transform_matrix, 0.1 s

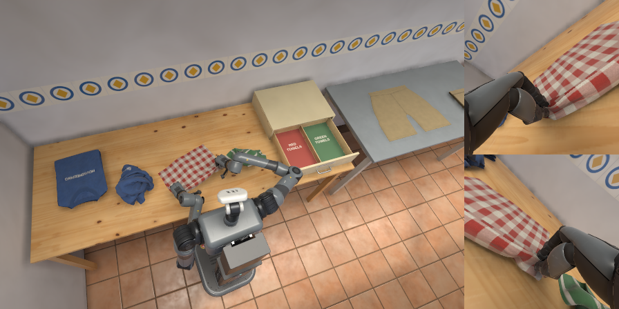R 491 -114 847, 16 6 -99, 94 28 17, 0, tips 16 35 123, 24 48 124, 6 49 125, -13 48 121. L 409 179 846, 17 5 -98, -95 -27 -18, 0, tips 16 -34 124, 24 -48 124, 6 -49 125, -13 -48 121. Base. Camera -219 205 2379, 43 -25 -87, -37 -92 8
right matrix: -0.291 0.943 0.161 0.491 0.957 0.285 0.059 -0.114 0.009 0.171 -0.985 0.847; gripper: 0.000; thumb: 0.016 0.035 0.123; index: 0.024 0.048 0.124; middle: 0.006 0.049 0.125; ring: -0.013 0.048 0.121
left matrix: 0.275 -0.946 0.173 0.409 -0.962 -0.269 0.055 0.179 -0.005 -0.182 -0.983 0.846; gripper: 0.000; thumb: 0.016 -0.034 0.124; index: 0.024 -0.048 0.124; middle: 0.006 -0.049 0.125; ring: -0.013 -0.048 0.121
base: 0.000 0.000 0.000

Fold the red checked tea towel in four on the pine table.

right matrix: -0.290 0.943 0.160 0.479 0.957 0.285 0.057 -0.117 0.008 0.170 -0.985 0.831; thumb: 0.021 0.070 0.106; index: 0.021 0.028 0.113; middle: 0.006 0.038 0.119; ring: -0.012 0.047 0.121
left matrix: 0.274 -0.946 0.173 0.398 -0.962 -0.269 0.054 0.176 -0.004 -0.181 -0.983 0.830; gripper: 0.001; thumb: 0.022 -0.072 0.106; index: 0.022 -0.027 0.113; middle: 0.006 -0.037 0.118
